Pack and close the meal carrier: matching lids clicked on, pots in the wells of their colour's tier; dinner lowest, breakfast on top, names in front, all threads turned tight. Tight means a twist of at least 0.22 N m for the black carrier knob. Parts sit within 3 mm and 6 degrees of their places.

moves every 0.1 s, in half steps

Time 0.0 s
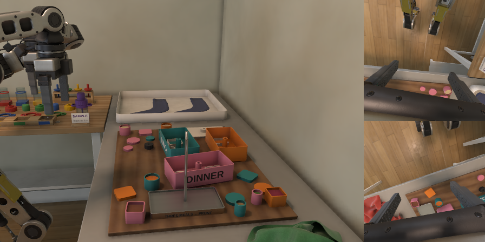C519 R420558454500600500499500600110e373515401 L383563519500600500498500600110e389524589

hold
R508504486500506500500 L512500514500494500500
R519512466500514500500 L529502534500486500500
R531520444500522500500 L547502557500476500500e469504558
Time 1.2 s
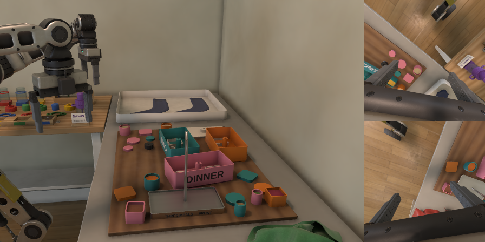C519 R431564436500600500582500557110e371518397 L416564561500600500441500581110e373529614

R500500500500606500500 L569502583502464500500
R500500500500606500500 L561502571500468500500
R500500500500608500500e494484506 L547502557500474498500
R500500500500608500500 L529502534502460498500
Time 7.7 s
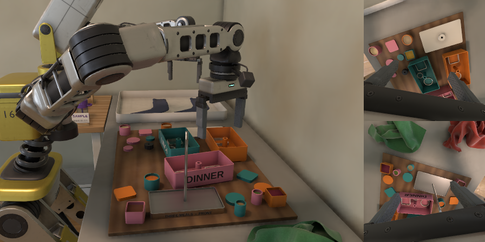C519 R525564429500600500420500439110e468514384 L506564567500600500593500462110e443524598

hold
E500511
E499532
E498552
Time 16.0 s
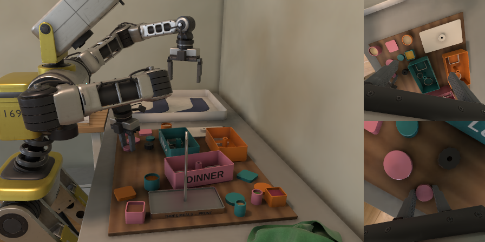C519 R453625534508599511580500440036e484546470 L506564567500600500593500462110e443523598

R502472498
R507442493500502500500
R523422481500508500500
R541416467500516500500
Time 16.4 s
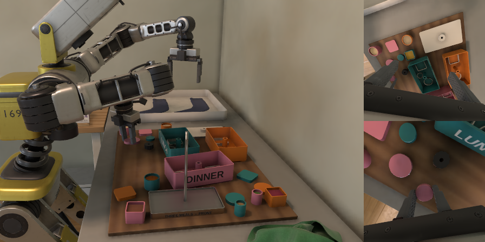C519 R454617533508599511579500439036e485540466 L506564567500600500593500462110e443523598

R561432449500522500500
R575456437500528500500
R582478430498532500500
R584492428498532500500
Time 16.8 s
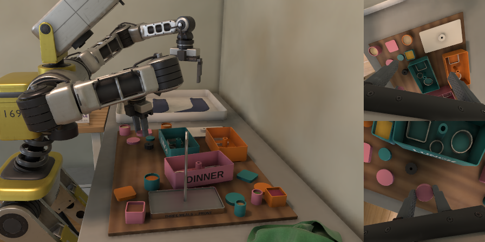C519 R470604520511599509564500424036e491534450 L506564567500600500593500462110e443523598

R586498426500532500500
R588500426500532500500
R586502426498532500500
R586502426498532500500
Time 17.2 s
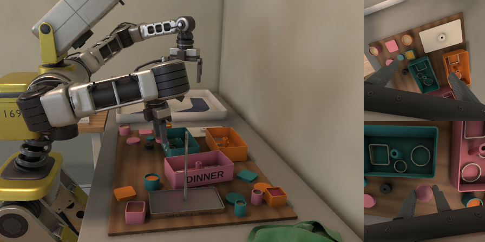C519 R488603504512599506545500410036e494534431 L506564567500600500593500462110e443523598

R586500426500532500500
R586500426500532500500
R586500426500532500500e490498438
R586500428498532498500
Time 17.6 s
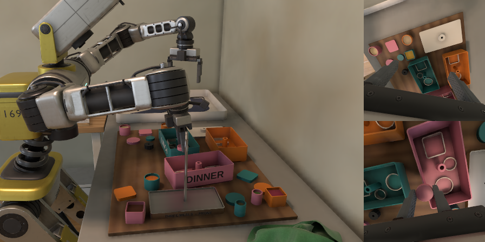C519 R507604488513599503522501402036e493535416 L506564567500600500593500462110e443524598

R586498428498532498500
R586500426500532500500
R586500426500532500500
R586500426500532500500
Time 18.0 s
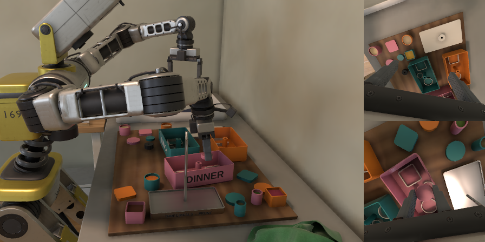C519 R523603475514599501501500400036e491536407 L506564567500600500593500462110e443524598

R586500426500532500500
R584502426500532500500
R584504428498530498500
R579508433498530498500
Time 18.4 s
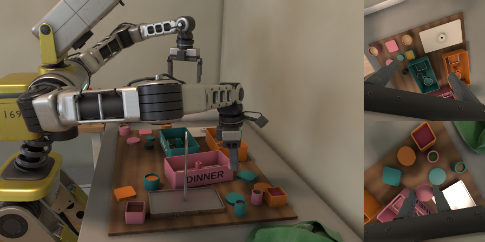C519 R542604459513599497477500403036e491539404 L506564567500600500593500462110e443524598

R563514446500524498500
R545520463500516500500
R523516481
R507506495
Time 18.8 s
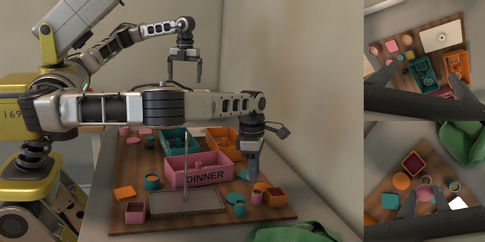C519 R554607449512599495463500407036e492543406 L506564567500600500593500462110e443524598

R500500500500500498500
hold
hold
R507512495
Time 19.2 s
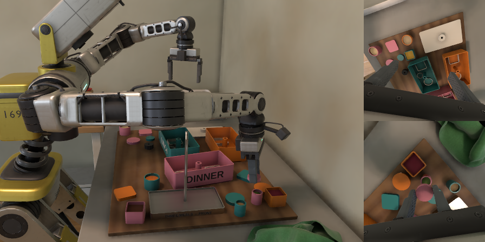C519 R554607449513599495463500407036e492543406 L506564567500600500593500462110e443524598

R511526489
R512532487
R511526489
R507522495
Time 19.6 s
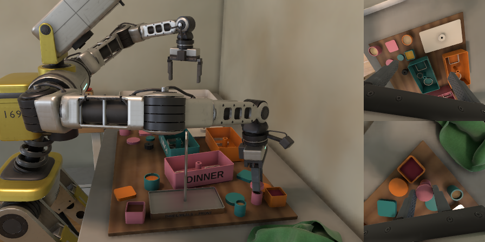C519 R557613446513599495463500407036e492546406 L506564567500600500593500462110e443524598

R502518498
R500520500
R500518500
R500512500
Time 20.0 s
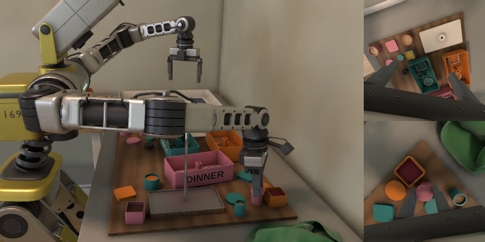C519 R557617446513599495463500407036e493548407 L506564567500600500593500462110e443524598

hold
hold
R498508500500502502500
R498512500
R496516498
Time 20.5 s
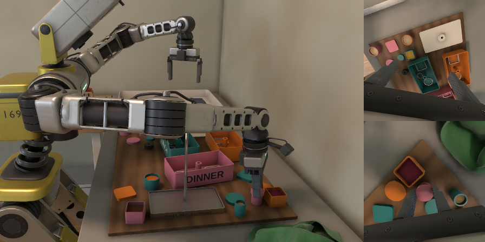C519 R557617446513599495462500408036e493548407 L506564567500600500593500462110e443524598

R496520498
hold
hold
R498512500
R500504500500500502510
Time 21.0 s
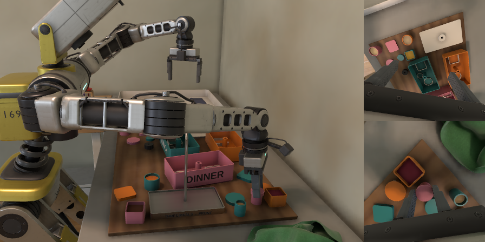C519 R557617446513599495462500408036e493548407 L506564567500600500593500462110e443524598

R500502500500500502506
R502498500
R506482499
R510470497
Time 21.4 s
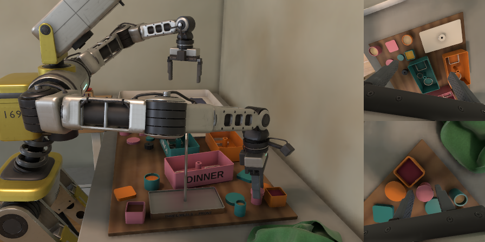C519 R557616446512599495462500408043e493548408 L506564567500600500593500462110e443524598

R508476497
R504490499
hold
hold
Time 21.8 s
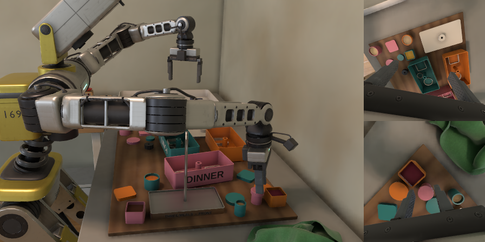C519 R559613445512599495462500408042e493547408 L506564567500600500593500462110e443524598

R500500500500500500470
hold
hold
hold
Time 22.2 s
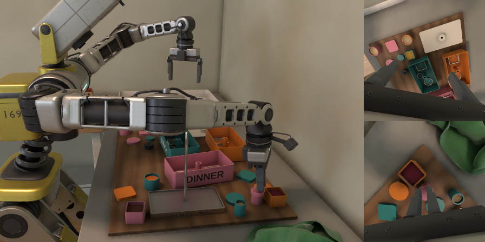C519 R559613445512599495462500408012e493547408 L506564567500600500593500462110e443524598

R500502500
R500508500
R500514500
hold
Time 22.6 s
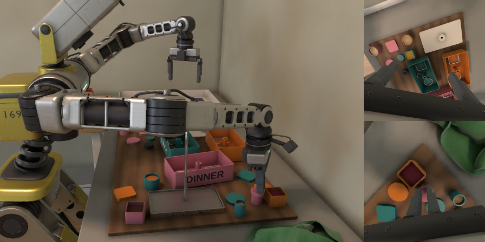C519 R559615446512599495462500408012e493547408 L506564567500600500593500462110e443524598

hold
hold
R498514500
R496524498
R494534497498498502500
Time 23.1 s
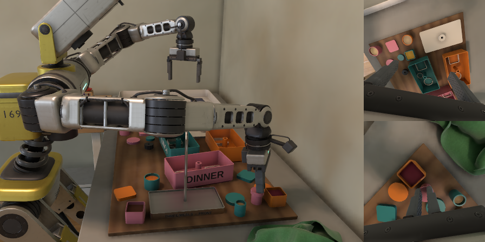C519 R558615446513599495462501408012e493548408 L506564567500600500593500462110e443524598

R495542495
R495542495498500504500
hold
hold
R498518498499500504500e498496502
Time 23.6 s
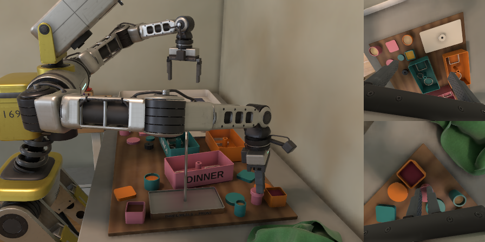C519 R558615446514599494462500407012e493548408 L506564567500600500593500462110e443524598

R500498500502500502500e500490500
R502492500
R500490500500500500533
hold
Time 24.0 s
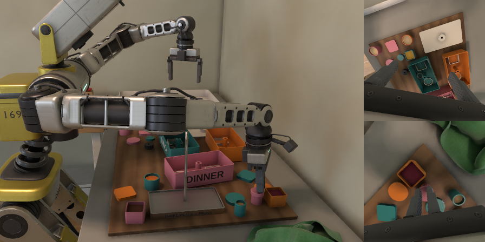C519 R558614445512599495462500407012e493546408 L506564567500600500593500462110e443524598

hold
hold
R500502500
R494512503
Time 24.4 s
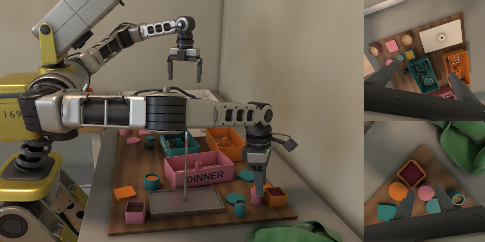C519 R558614446512599495462500407045e493546408 L506564567500600500593500462110e443524598

R489524505
R492522503
R496512501
hold
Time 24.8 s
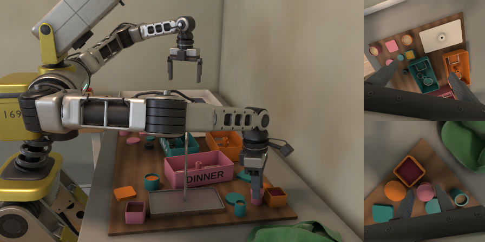C519 R557618446512599495462500407045e493548408 L506564567500600500593500462110e443524598

hold
R500500500500500500460
R500500500500500500460
R500500500500500500460
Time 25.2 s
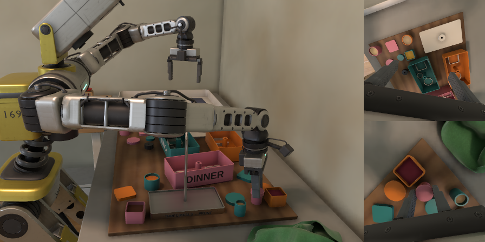C519 R557618446512599495462500407036e493548408 L506564567500600500593500462110e443524598

hold
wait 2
R498472502500502500500
R489444507500506500500
R471428521500518500500
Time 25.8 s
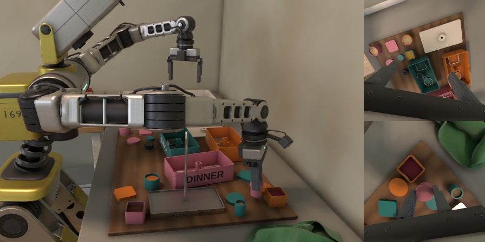C519 R555610447512599494459500409036e492545407 L506564567500600500593500462110e443524598

R453434534500528500500
R444452543500534500500
R438474545500538500500
R438488545500538502500
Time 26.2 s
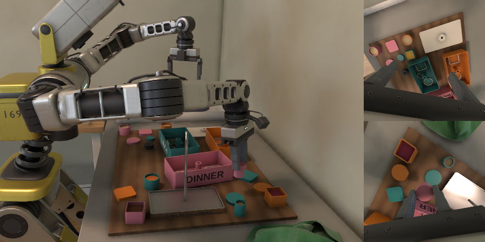C519 R543601456511599491437500422036e491537406 L506564567500600500593500462110e443524598

R438492545500538502500
R438492547500538500500
R438494547500538500500
R438494545502538500500e503480525
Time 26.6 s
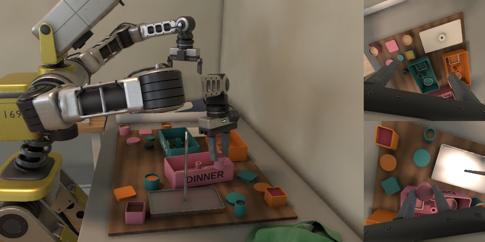C519 R529600466508599489418500443036e491534409 L506564567500600500593500462110e443524598

R440494543502536502500
R451496536500530502500
R464496528500524500500
R480498514500514500500
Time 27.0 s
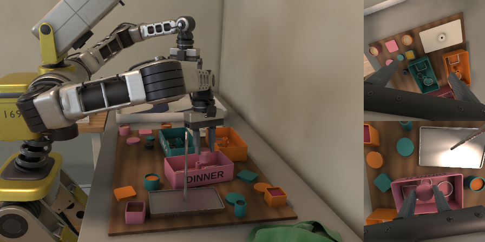C519 R520599473506599488408500461036e491531413 L506564567500600500593500462110e443524598

hold
R500500500
hold
R500504500
R500524500
